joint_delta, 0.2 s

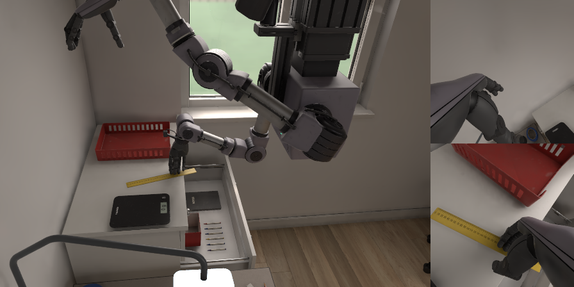R joints 2 3 114 7 -105 87, 429 -253 419, 9 64 -76, 20 -76 -62, 27, tips 15 26 124, 22 68 125, 5 69 125, -13 70 122, -33 69 109. L joints 112 -23 34 -6 -110 21, 622 22 1058, 0 0 -100, -100 0 0, 96, tips 15 12 123, 26 -105 124, 5 -106 125, -16 -106 122, -40 -102 103. Torso joints 685. Base. Camera 442 945 1325, -13 -83 -54, -99 13 4

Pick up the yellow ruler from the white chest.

R470564542591490547502t500500500i500500500m500505502r499504501l500500500 L501500499500500501500
